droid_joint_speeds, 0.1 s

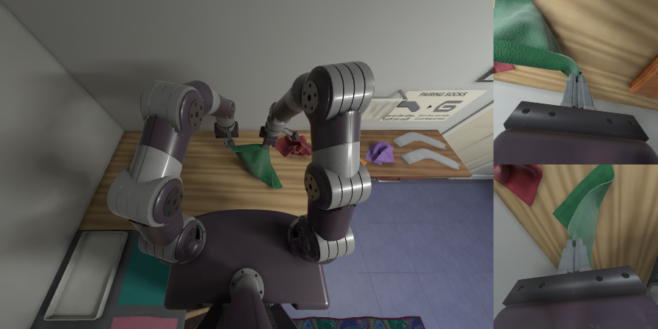R joints -12 30 3 113 11 26 -80, 460 -87 1044, 14 11 -98, -98 15 -12, 5. L joints -16 18 35 84 -7 37 27, 480 86 1040, 12 4 -99, -10 99 3, 4. Torso joints 791. Base. Head 0 60. Camera 9 0 1653, 50 0 -87, 0 -100 0

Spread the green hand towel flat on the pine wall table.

[0.08, 0.00, 0.01, 0.00, 0.03, 0.00, -0.11, 1.00, -0.07, 0.04, -0.02, -0.05, 0.00, 0.04, 0.07, 1.00, 0.000, 0.008, 0.033, 0.01, 0.00, 0.00]
